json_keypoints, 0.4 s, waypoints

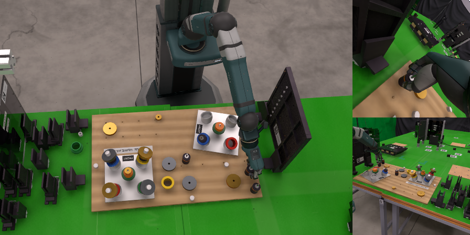R 718 82 55, 1 0 -100, 99 10 1, 25, tips 15 26 124, 21 65 125, 4 66 126. Base. Camera 1157 -405 1448, -46 15 -88, 22 97 6
{"arm": {"points": [716.3, 81.6, 174.9, 695.7, 79.3, 54.6, 740.4, 83.9, 55.2], "thumb": [15.4, 25.8, 124.4], "index": [20.9, 65.1, 125.3], "middle": [3.6, 66.4, 125.5]}, "base": [0.0, 0.0, 0.000]}

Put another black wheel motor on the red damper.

{"arm": {"points": [716.4, 80.9, 206.6, 703.1, 79.4, 86.4, 733.1, 82.5, 86.8], "thumb": [16.0, 37.3, 121.8], "index": [20.7, 57.7, 122.9], "middle": [4.0, 62.4, 123.8]}}
